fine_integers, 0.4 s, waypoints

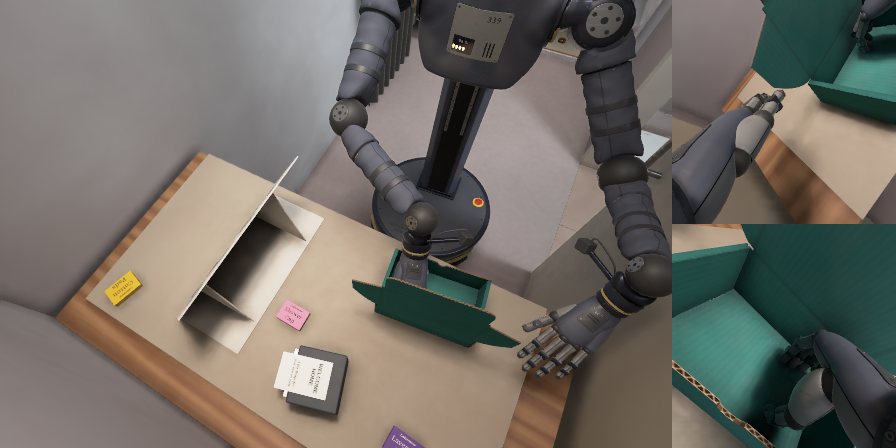R 632 67 849, 0 1 -100, 97 23 0, 60, tips 14 9 124, 20 84 125, 4 84 125, -13 85 122, -28 87 109. L 628 358 946, 0 0 -100, -88 47 0, 30, tips 56 -104 75, 27 -143 97, 5 -153 102, -17 -145 98, -40 -123 85. Base. Camera 946 65 1782, -40 -24 -89, -41 91 -7
63230,6746,84877,-19439,-24631,-87,5984,1447,900,12404,2047,8376,12496,400,8392,12454,-1261,8490,12176,-2769,8706,10906,62799,35811,94560,16128,-26937,23,2952,5555,-10366,7478,2675,-14313,9660,462,-15323,10212,-1743,-14478,9753,-3986,-12256,8537,0,0,0

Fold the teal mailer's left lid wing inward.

63059,6604,83376,-19422,-24614,88,6094,1553,955,12426,2149,8488,12595,405,8508,12609,-1288,8468,12161,-2787,8638,10905,64216,35558,94402,15564,-27283,32,2960,5535,-10372,7482,2682,-14316,9655,396,-15312,10144,-1741,-14492,9737,-3983,-12259,8532,-4,-1,5
